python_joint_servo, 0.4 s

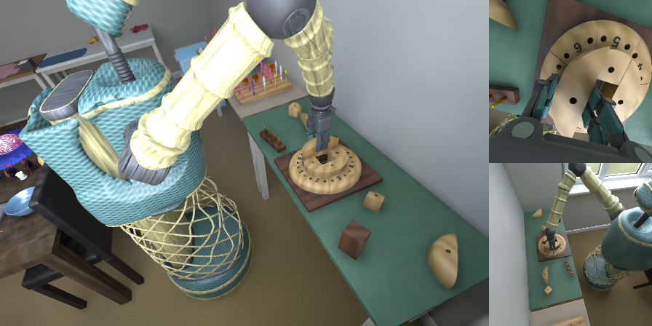R joints 134 12 30 113 -49 -39 46, 661 -57 117, 0 0 -100, 18 -98 0, 50. Torso joints 579. Base. Camera 335 -764 803, 1 71 -71, 97 -17 -15
arm.servo_j([2.347, 0.208, 0.521, 1.975, -0.862, -0.684, 0.802])
arm.gripper.move(0.050)
torso.move(0.579)
base.move(0.000, 0.000, 0.000)

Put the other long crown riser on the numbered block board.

arm.servo_j([2.345, 0.212, 0.515, 1.974, -0.865, -0.681, 0.798])
arm.gripper.move(0.042)
